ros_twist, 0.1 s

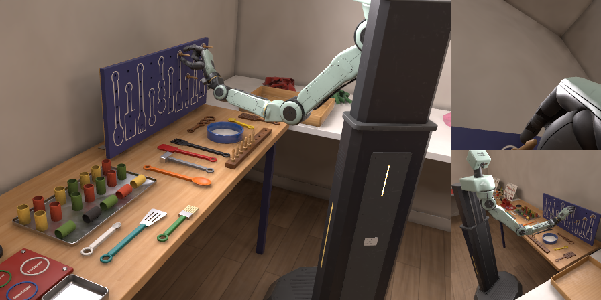R 624 611 330, 54 84 5, 40 -31 86, 13, tips 19 33 149, 21 78 150, 8 52 83, -13 50 75. Base. Camera -1281 648 744, 90 -11 -42, -10 -99 5

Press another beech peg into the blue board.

twist: {linear: {x: -0.004, y: -0.008, z: -0.003}, angular: {x: 0.00, y: 0.00, z: 0.00}}
gripper: {position: 0.012}
thumb: {thumb_x: 0.000, thumb_y: 0.000, thumb_z: 0.000}
index: {index_x: 0.000, index_y: 0.000, index_z: 0.000}
middle: {middle_x: 0.000, middle_y: 0.007, middle_z: 0.019}
ring: {ring_x: 0.000, ring_y: -0.003, ring_z: 0.016}
cmd_vel: {linear: {x: 0.000, y: 0.000}, angular: {z: 0.00}}
